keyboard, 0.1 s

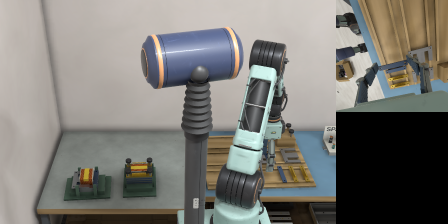R 363 1077 1426, 0 100 0, -3 0 100, 95. Base. Camera 1170, 0 52 85, 100 1 0

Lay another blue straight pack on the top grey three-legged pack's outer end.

> a23 r10 s2 x9
